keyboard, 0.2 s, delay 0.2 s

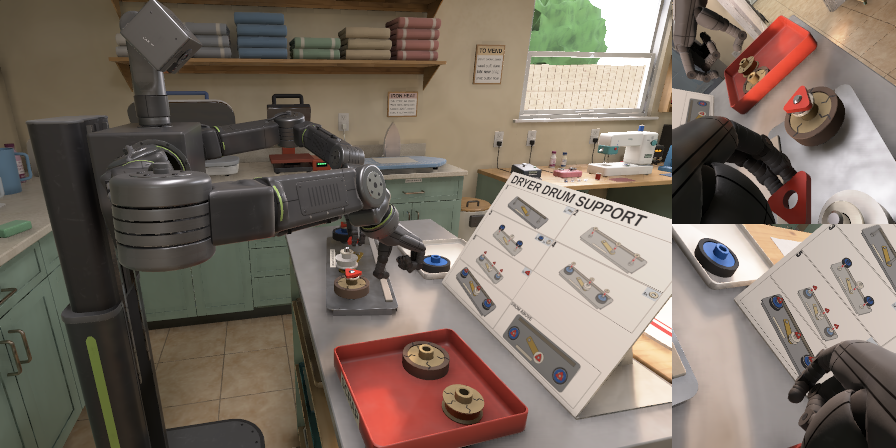R 111 315 646, 0 100 0, 89 0 46, 26, tips 13 13 91, 14 66 91, 5 36 62, -9 34 55, -18 33 50. L 41 330 884, 0 100 0, -29 0 96, 29, tips 13 -19 104, 20 -61 105, 5 -61 105, -9 -36 47, -18 -35 43. Base. Camera 434, 0 31 95, 100 1 0

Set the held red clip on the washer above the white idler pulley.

L> a8 f8 w6 x14 thumb 0 1 0 index 0 -1 0 middle 0 -1 0 ring 0 0 1 little 1 1 1
